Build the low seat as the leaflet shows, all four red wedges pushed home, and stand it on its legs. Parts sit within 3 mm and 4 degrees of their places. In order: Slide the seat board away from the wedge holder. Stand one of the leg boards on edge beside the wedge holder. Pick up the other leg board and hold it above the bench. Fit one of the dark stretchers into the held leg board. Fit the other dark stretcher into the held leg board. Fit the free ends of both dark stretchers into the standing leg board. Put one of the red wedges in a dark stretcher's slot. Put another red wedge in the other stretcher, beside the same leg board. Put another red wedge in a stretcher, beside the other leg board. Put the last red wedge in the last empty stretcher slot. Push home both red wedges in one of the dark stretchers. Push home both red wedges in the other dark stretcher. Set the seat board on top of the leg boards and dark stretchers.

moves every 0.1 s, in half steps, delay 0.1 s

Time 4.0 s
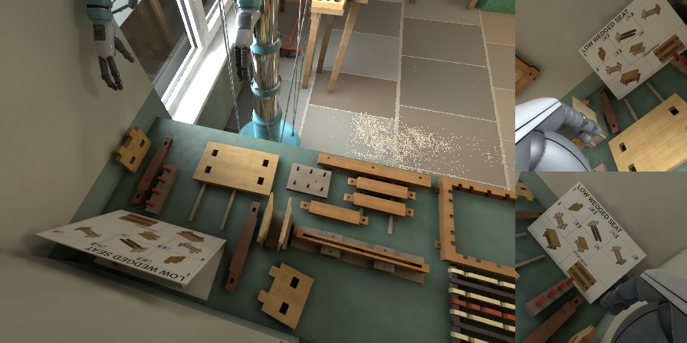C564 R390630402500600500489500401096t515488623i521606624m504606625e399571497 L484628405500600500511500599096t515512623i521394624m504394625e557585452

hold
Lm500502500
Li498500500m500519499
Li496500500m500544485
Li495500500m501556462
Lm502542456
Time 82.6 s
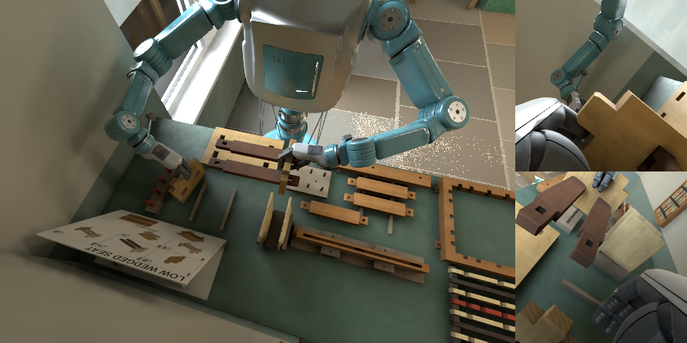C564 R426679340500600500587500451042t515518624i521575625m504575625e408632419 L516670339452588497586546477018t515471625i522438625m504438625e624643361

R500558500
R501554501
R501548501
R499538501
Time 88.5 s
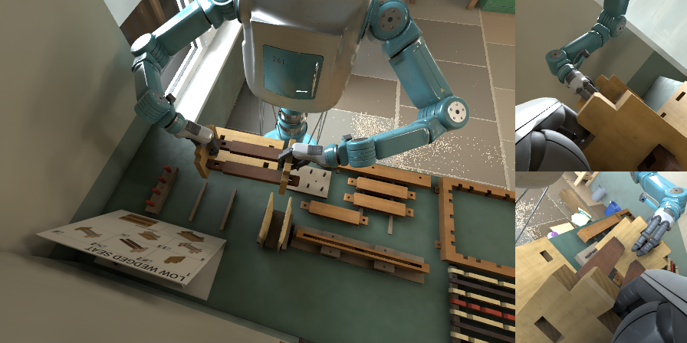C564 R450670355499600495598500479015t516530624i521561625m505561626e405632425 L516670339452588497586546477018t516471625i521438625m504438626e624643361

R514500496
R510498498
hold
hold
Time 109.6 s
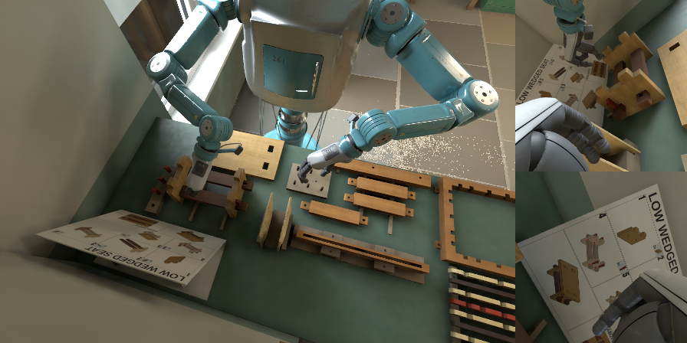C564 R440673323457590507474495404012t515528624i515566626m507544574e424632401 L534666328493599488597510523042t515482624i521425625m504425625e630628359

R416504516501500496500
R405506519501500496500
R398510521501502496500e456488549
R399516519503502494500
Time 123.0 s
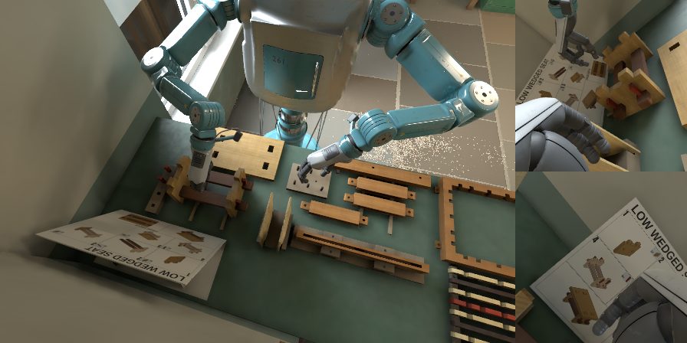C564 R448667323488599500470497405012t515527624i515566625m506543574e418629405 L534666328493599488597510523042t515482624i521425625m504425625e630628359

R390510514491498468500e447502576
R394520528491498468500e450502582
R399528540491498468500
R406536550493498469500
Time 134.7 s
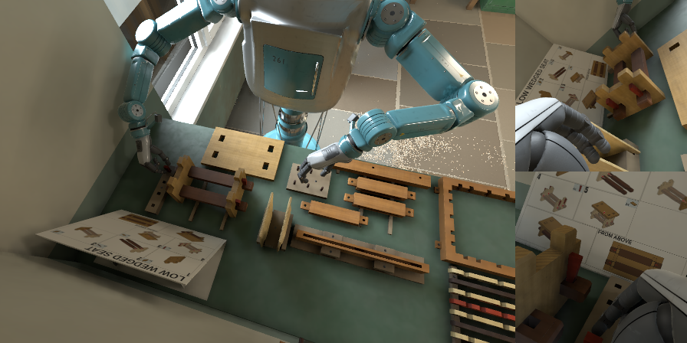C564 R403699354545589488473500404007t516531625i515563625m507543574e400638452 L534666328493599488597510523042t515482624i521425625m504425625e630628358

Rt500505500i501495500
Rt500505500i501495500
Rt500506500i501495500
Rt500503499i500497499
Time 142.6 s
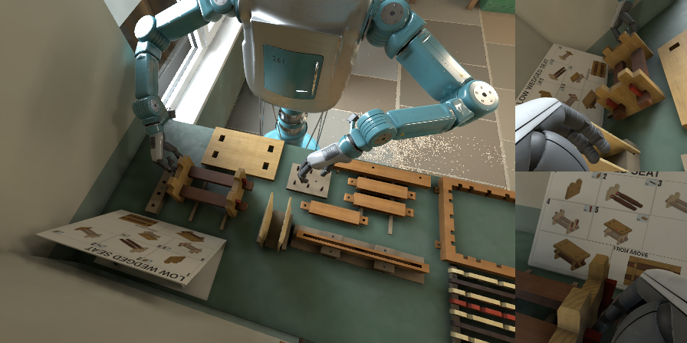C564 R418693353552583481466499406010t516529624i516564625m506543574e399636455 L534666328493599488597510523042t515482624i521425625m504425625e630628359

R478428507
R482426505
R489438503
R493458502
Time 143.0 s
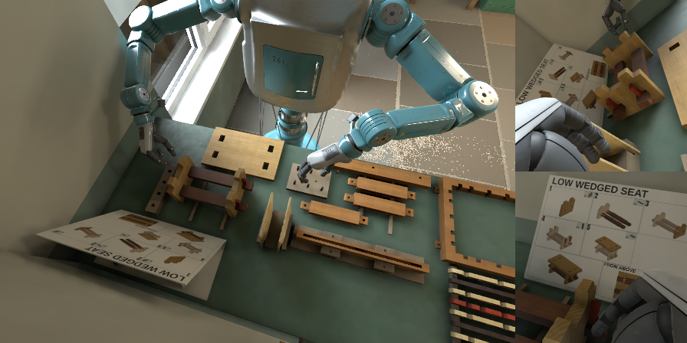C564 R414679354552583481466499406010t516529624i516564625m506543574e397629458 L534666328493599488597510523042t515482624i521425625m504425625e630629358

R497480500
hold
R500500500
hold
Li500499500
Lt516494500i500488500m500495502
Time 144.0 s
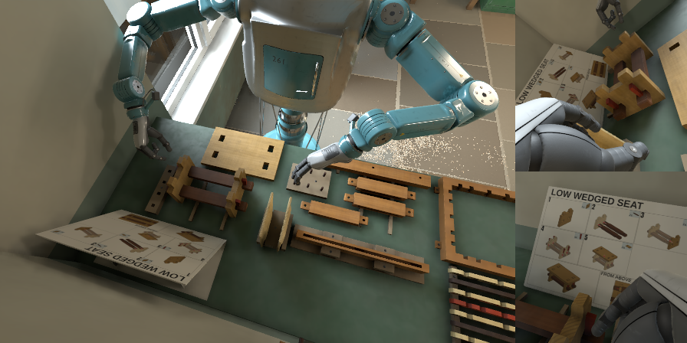C564 R413674354552583481466499406010t516529624i516564625m506543574e397627459 L534666328493599488597510523049t554460619i523392621m504400628e630628358

Lt487458469i502488490m501471480
Lt491483487i501493493m500494495
Lt496500501i497506506m500507506
Lt497514510i491535523m499548520
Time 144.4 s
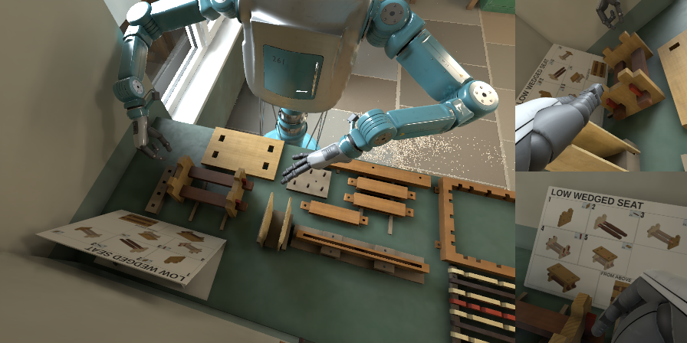C564 R413674354552583481466499406010t516529624i516564625m506543574e397627459 L534666328493599488597510523029t562400576i526360600m504352607e630628358

Lt487527513i491570528m500590500
Lt475539508i495579516m502589466
Lt468542496i499559502m503556452
Lt475529493
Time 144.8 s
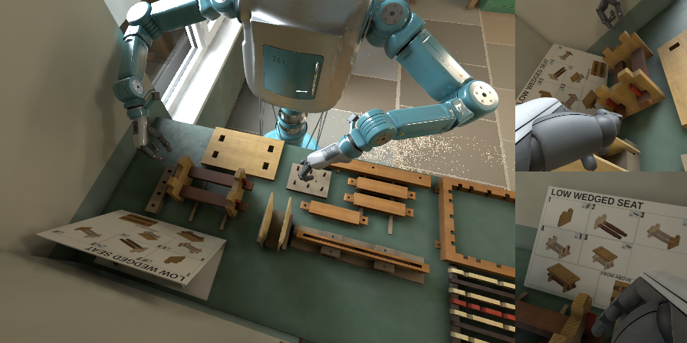C564 R413674354552583481466499406010t516529624i516564625m506543574e397627459 L534666328493599488597510523000t543430589i517433629m505448599e630628358

Lt485517493
Lt492507496i500505499m500501494
Ri499501500 Lt497502498i500503499
Rt514506500i499508501m500500502 Lt498501499i500502499
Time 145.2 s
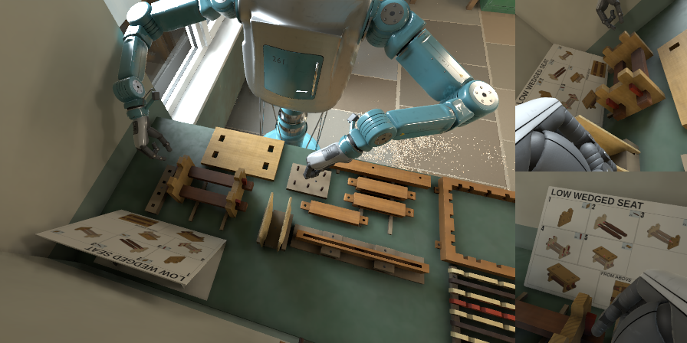C564 R413674354552583481466499406010t516529624i516564625m506543574e397627459 L534666328493599488597510523000t523454582i517451625m506456576e630628358

Rt538523492i499539497m498512532 Lt499501499
Rt549541477i504561486m497555551
Rt536555461i510564474m495599530
Rt505556455i511540476m500598496
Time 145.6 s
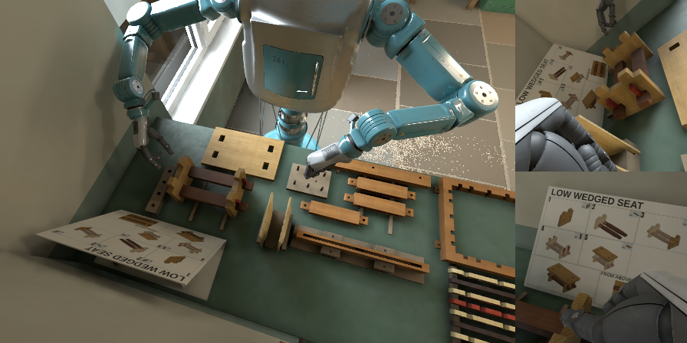C564 R413674354552583481466499406014t551548618i515600624m504554607e397627459 L534666328493599488597510523000t521455581i517452624m506456575e630628358

Rt489539468i508520484m502560476
Rt490518485i503504496m503511492
Rt496503498i498493507m501492506
Rt498486509i492462525m499456520
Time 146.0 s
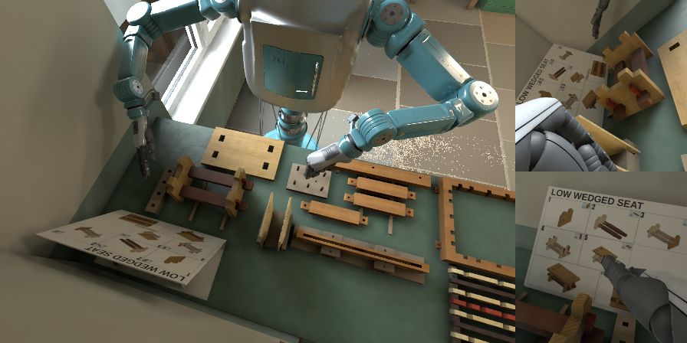C564 R413674354552583481466499406026t559602574i526640601m504647608e397627459 L534666328493599488597510523000t521456581i517452624m506456575e630628358

Rt490471514i491430526m500414500
Rt478459509i495424516m502409464
Rt467454496i499442502m503441454
Rt474467494i501473497
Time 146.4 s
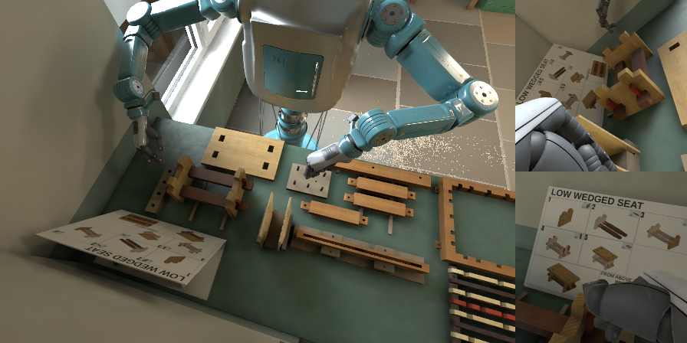C564 R413674354552583481466499406000t543571588i517568629m505551599e397627459 L534666328493599488597510523000t521456581i517452624m506456575e630628358

Ri500492498
Rt494495499i500496499m500499494
R500500500500498500500t497498498i500496499m500500494 L496500502500498500500
R501504499493490505500 L476504503502490507500
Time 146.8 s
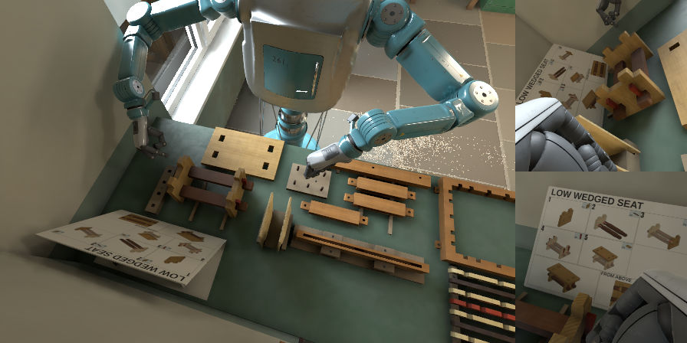C564 R413674354552583481466499406000t522546582i517551626m506544577e397627459 L534666328493599488597510524000t521456581i517452624m506456575e630628358

R501508499485480511500m500500498 L452506505505480513500
R503512500479474514500 L439508507506474517500
R503512500479474514500 L435508509505472518500e461532486
R504510498479474514500 L434508510504470520500
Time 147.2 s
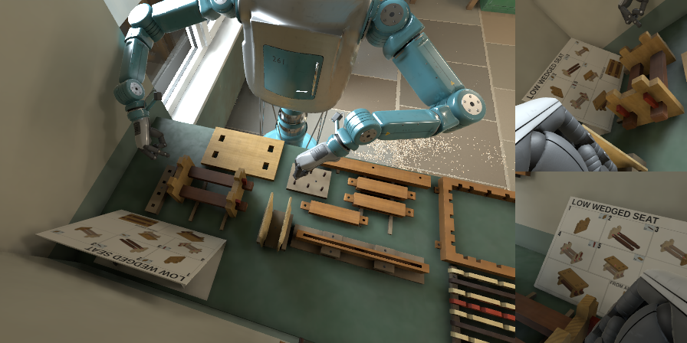C564 R413675354549585479479489403000t521545580i517548625m506544574e397628459 L525667329486599490592516536000t521456581i517452624m506456575e625633356

R504510498481472515500 L432508509504470520500
R503512500481472515500 L432510509507470519500
R504512501479474514500 L432510509507472519500
R504510501479474514500 L434508510505472518500
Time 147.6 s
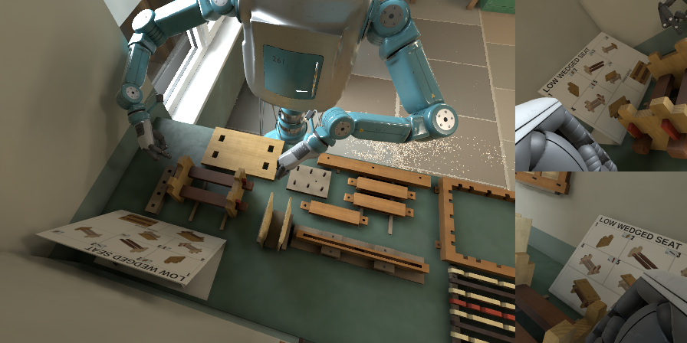C564 R414678354544586475503471404000t521545580i517548625m506544574e398633458 L509669331474596490577527558000t521456581i517452624m506456575e614643354

R506512500479472514500 L434508510505470518500
R504516498481472515500 L434510510504470520500
R508522497482476514500 L434512510504472520500
R514526496489486509500 L438516509504474517500e432542522
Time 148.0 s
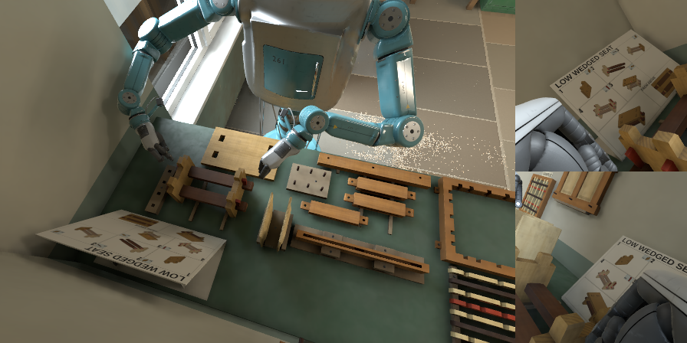C564 R415681353540587471525459412000t521545580i517548625m506544574e401639457 L494671333463592486558534574000t521456581i517452624m506456575e599655357

R514524496496494504500 L444526508504478514500
R510516498 L458540508503486508500
L472548507
L485542505
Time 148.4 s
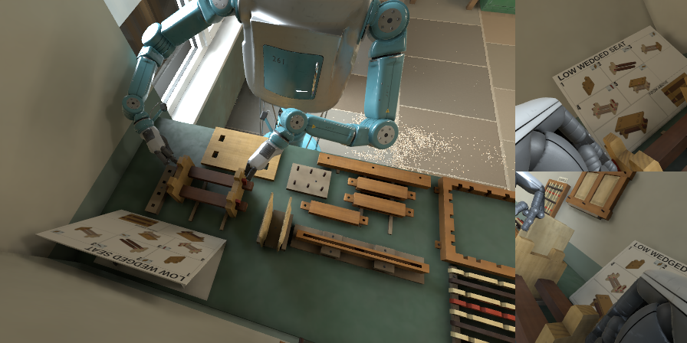C564 R417685353539587470530457415000t521545580i517548625m506544574e402643455 L483678334457589484545536582000t521456581i517452624m506456575e586663362

L492530503
L496516502
hold
hold
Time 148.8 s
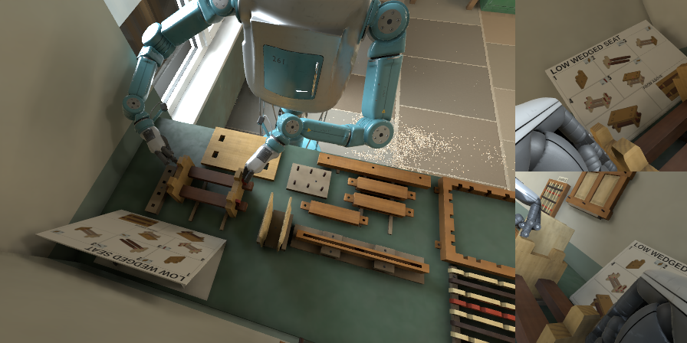C564 R417685353539587470530457415000t521545580i517548625m506544574e402643455 L481683335457589484545536582000t521456581i517452624m506456575e585666365

R501508499 L497508500499500501500
R506518497499500499500 L493516499
R504520498 L493522502
R503518500 L499522501
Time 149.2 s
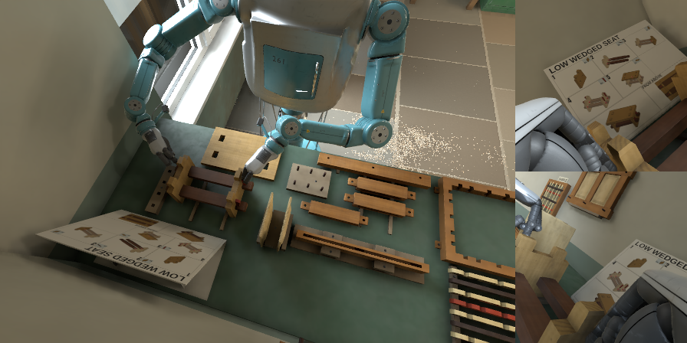C564 R418687352539587470530456415000t521545580i517548625m506544574e403644455 L480685335457589483544537581000t521456581i517452624m506456575e584667366

R501516501 L500520503
R501516501 L501524501i499497501
R501522501i500499500 L501528501e504504504
R501522501 L500528503e504502504
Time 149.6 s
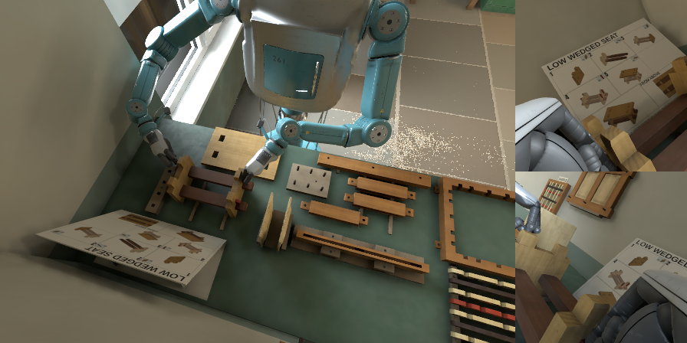C564 R418690353540586469530456415000t521545580i517549625m506544574e404646455 L480689335456588483544538581000t521456581i517450625m506456575e585668367

R501518501 L500520500
Ri500498499 L500514500
Li500501500
Ri500499500
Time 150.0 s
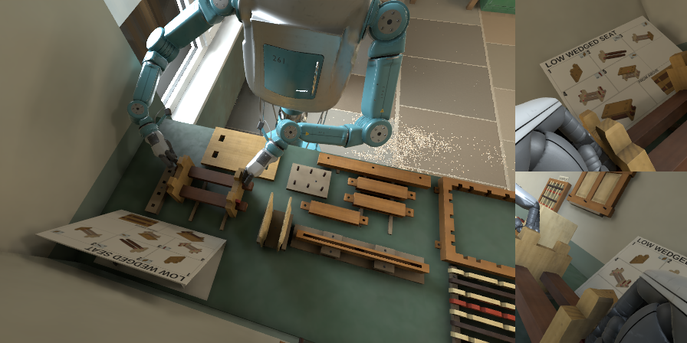C564 R418691353540586469530456415000t521544580i517548625m506544574e405647454 L480690336456588483544538581000t521456581i517449625m506456575e585668368

Ri500499500 Li500502499
Li501505498
Ri500499500 L500512500i501505498
Ri500499500 L500516500i500502500
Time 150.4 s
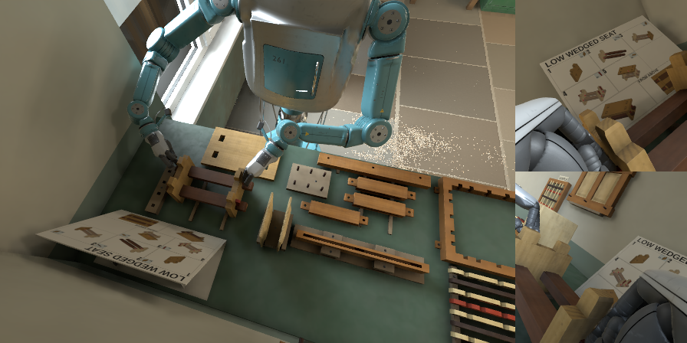C564 R418691353540586469530456415000t521544580i517548625m506544574e405647454 L480691336456588483544538581000t521456581i517451625m506456575e585668368

L500518500
Li500502499
Li501504498
hold
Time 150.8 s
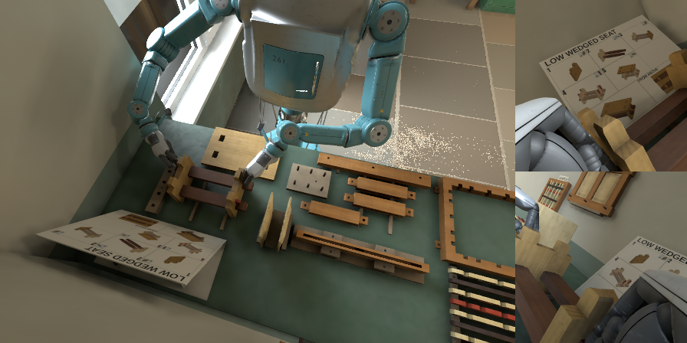C564 R418691353540586469530456415000t521544580i517549625m506544574e405647454 L480692335456588483544538581000t521456581i517451625m506456575e585668368

Li500501499
R499496501 L501500501
R494476500500500500500e487480505 L504480501500500500500i501507497
R484456491500502500500 L506460487i502509497
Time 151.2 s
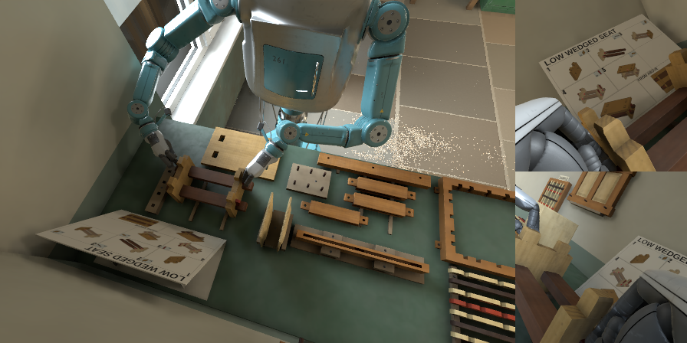C564 R418691353540587469530456415000t521544580i517548625m506544574e404647455 L480691336457588483544537581000t521456581i517451624m506456575e585668368

R473448476503508500500 L511448467i500502500
R469458453503514500500 L507456444i499497502
R473476432504518501500i500501500 L494474427501502499500i499496502e491462462
R481492426504518501500 L482494424i500497501e480464468
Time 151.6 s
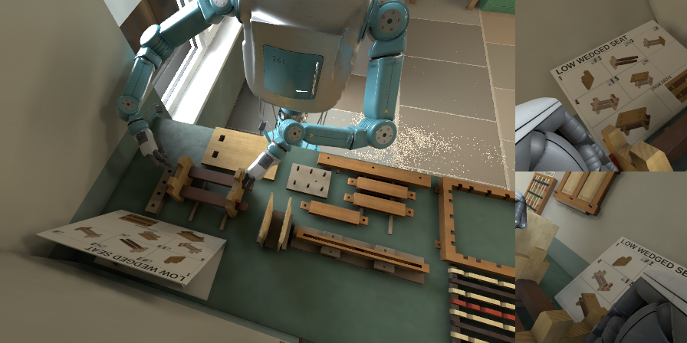C564 R413681346537587468524457413000t521544580i517547624m506544574e402642451 L482682327456588483544538581000t521456581i517454624m506456575e586664363

R488504435503514500500 L478504437501500499500e475476480
R499512456501510501500i500499500 L480512463
R507518480i500498499 L485518487i500501500
R510516495i500499500 L489516501i499500500
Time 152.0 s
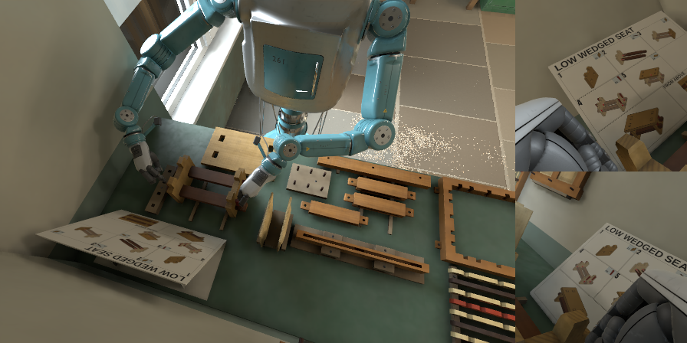C564 R411682334534588467516460410000t521544580i517548624m506544574e404643440 L478683316457589484545536581000t521456581i518452624m506456575e581659358

Ri500501500
Ri500501500
hold
hold
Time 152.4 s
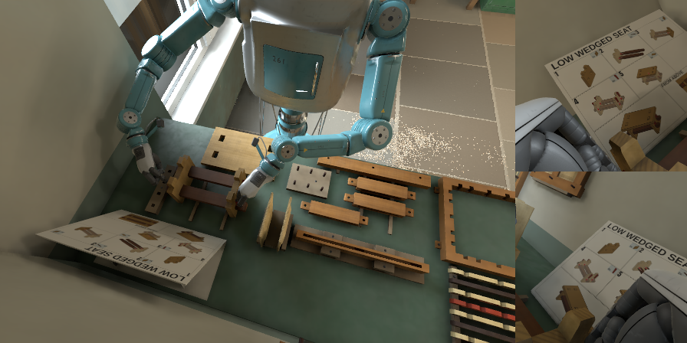C564 R412684333534588466516460410000t521544580i518545624m506544574e405644440 L476685316457589484545537581000t521456580i517454624m506456575e580660359

R501506499 L497504500
R506510497500502497500 L493508499
R504514498 L494514500499500501500
R503516500 L496518502
R501518501 L499520501
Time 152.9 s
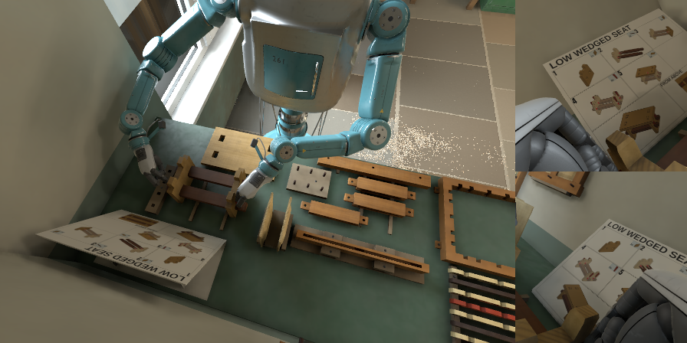C564 R413686333534588466514459410000t521544580i518545624m506544574e406645439 L475686316457589483545537581000t521456580i517454624m506456575e579660360

R501522501 L499526501
R501528501 L499532501i500498501
R501532501i499502501 L497530500i500497501
R501532501 L500524500
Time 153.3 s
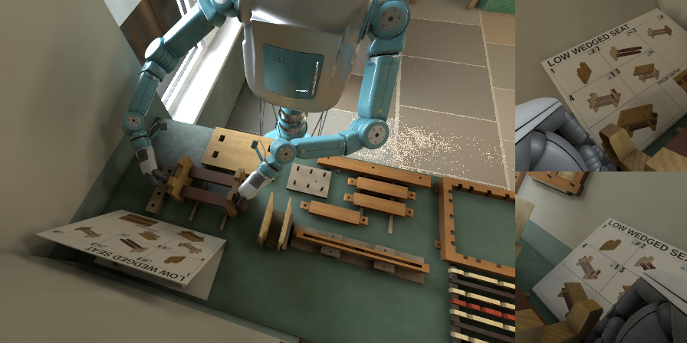C564 R413688333535587465514458410000t521544580i518546624m506544574e407646439 L475689316456588482545538581000t521456580i517453624m506456575e578662361

R501530501i499503501 Li500499500
R501528501
Li499500500
Li499498501
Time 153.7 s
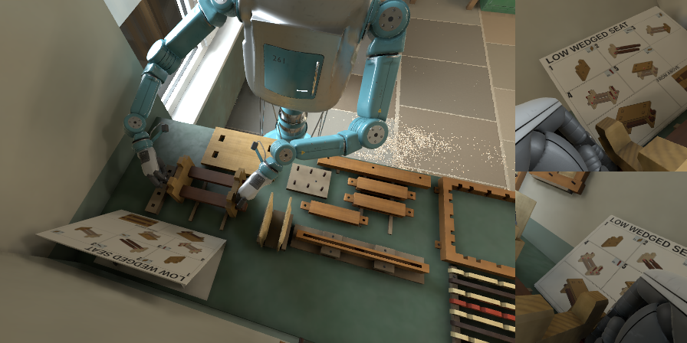C564 R413690333535587465514458410000t521544580i517547624m506544574e408648439 L475691316456588482544539581000t521456580i517452625m506456575e578663362

Li499499500
Li500501500
R503522500i499502501 L499514499
R503526500 L499516499
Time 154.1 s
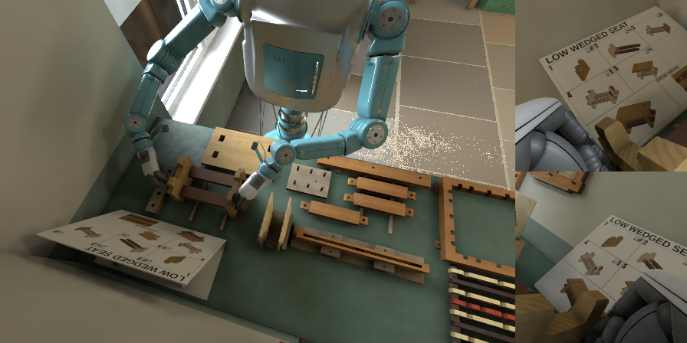C564 R413690333535587465514458410000t521544580i517547624m506544574e408648439 L475691316456588482544539581000t521456580i517451625m506456575e578663362

hold
Li500502499
Ri500501500
Ri500502501
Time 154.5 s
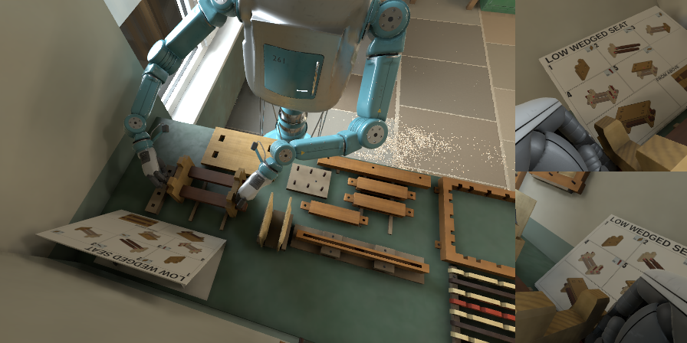C564 R413691334534587465514458410000t521544580i517548624m506544574e408648439 L475691316456588482544539581000t521456580i517450625m506456575e578663362

Li500503499
R503524500i499504501
R503524500i499502501
R503524500 Li500504499
Ri499504501
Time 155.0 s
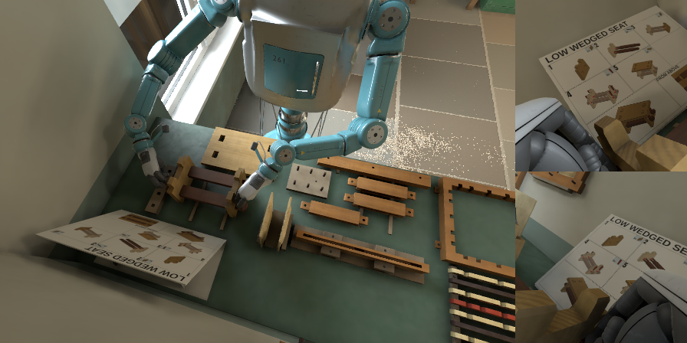C564 R413691334535587465514458410000t521544580i517548624m506544574e408648439 L475691316456588482544539581000t521456580i517450625m506456575e578663362

Ri499502501
hold
Ri499504501 Li500504499
R500506500i499502501 L504492498
